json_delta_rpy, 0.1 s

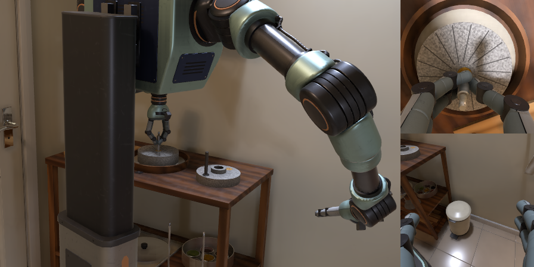R 356 -411 988, 72 51 -47, 61 -79 7, 126, tips 0 -75 146, 12 74 147, -12 74 147. L 505 463 954, 0 0 -100, -96 27 0, 0, tips 0 9 145, 12 -2 143, -12 -9 146. Base. Camera -772 -912 1490, 72 65 -26, 68 -73 5

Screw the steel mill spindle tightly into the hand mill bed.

{"left": {"position": {"x": 0.1, "y": 0.6, "z": 0.0}, "rotation": {"roll": 0.0, "pitch": 0.1, "yaw": -10.7}}}
